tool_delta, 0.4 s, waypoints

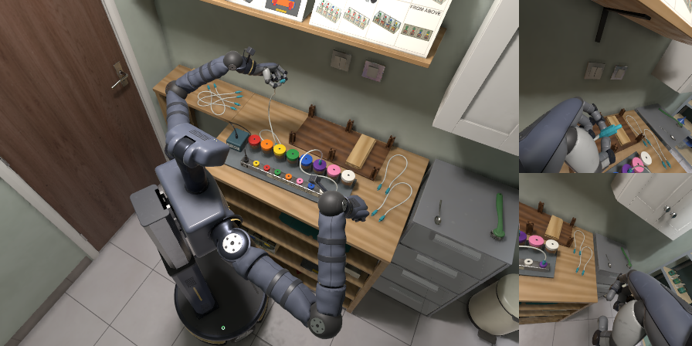R 254 977 521, 0 100 0, 86 0 51, 15, tips 17 26 107, 17 68 108, 6 44 74, -10 40 66, -22 39 60. L 71 919 1087, 62 57 -54, -66 -1 -75, 1, tips 17 -35 105, 19 -57 107, 6 -45 63, -10 -43 56, -22 -42 51. Base. Camera 2204, -2 81 58, 100 3 0

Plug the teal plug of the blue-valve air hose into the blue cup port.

R500500500t500500500i500500500m500500500r500500500l500500499 L615500420502500499499t502484492i502516490m500501500r500500500l500500500 B500500500
